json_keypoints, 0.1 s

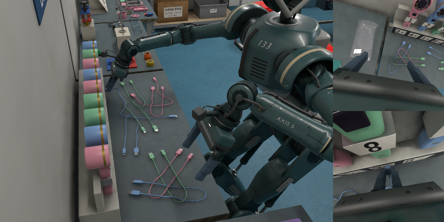R 614 -360 46, 52 0 -86, 0 -100 0, 16. L 432 348 220, 52 -1 -85, 0 -100 1, 110. Base. Camera 627 926 791, -17 -80 -57, -98 22 -1
{"right": {"points": [552.4, -360.3, 149.0, 614.1, -341.8, 46.3, 614.2, -377.7, 46.1]}, "left": {"points": [370.1, 349.2, 322.1, 432.1, 282.8, 220.3, 432.6, 412.8, 218.9]}, "base": [0.0, 0.0, 0.000]}

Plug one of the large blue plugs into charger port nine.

{"right": {"points": [546.8, -360.0, 148.7, 609.4, -349.5, 46.3, 609.4, -369.5, 46.2]}, "left": {"points": [370.0, 349.3, 322.3, 432.1, 282.9, 220.5, 432.5, 412.8, 219.0]}, "base": [0.3, 0.0, 0.001]}
